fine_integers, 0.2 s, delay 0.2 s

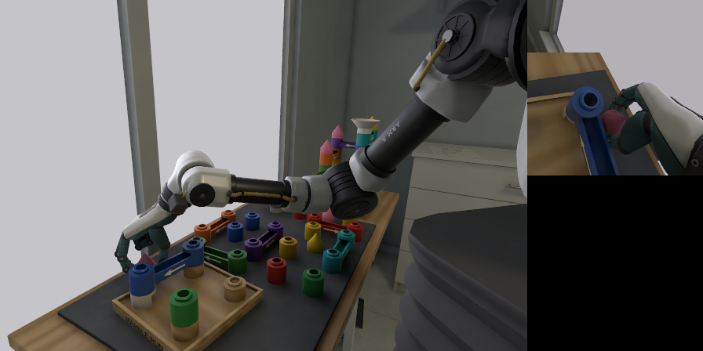R 485 -444 59, 0 0 -100, 99 -17 0, 37, tips 12 21 124, 24 73 125, 7 74 125, -10 42 56, -22 42 51. Base. Camera 414 146 410, -27 -92 -27, -96 27 2
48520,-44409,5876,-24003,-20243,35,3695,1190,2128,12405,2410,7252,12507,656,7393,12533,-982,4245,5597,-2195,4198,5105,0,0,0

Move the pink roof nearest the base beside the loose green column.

48348,-44270,7850,-24058,-20204,12,2176,1890,3528,12105,2210,6452,12307,556,6393,12233,-977,4292,5573,-2160,4200,5094,-6,22,6
